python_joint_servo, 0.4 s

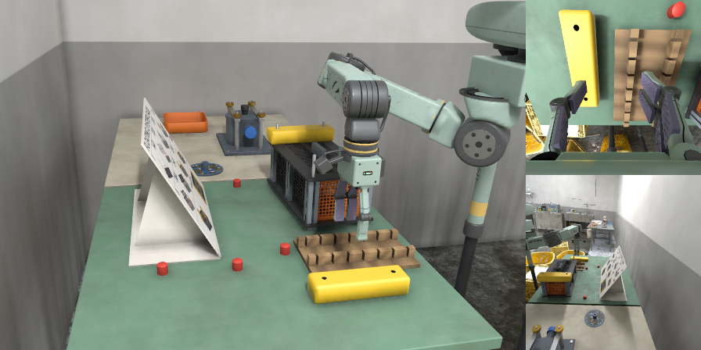R joints 39 107 -78 121 -69 91 81, 579 167 120, -1 -1 -100, 6 -100 1, 74. Torso joints 597. Base. Camera 898 1010 549, -15 -92 -35, -99 15 2
arm.servo_j([0.672, 1.876, -1.367, 2.116, -1.199, 1.592, 1.413])
arm.gripper.move(0.074)
torso.move(0.597)
base.move(0.000, 0.000, 0.000)

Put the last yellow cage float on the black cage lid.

arm.servo_j([0.500, 1.843, -1.504, 2.074, -1.297, 1.500, 1.519])
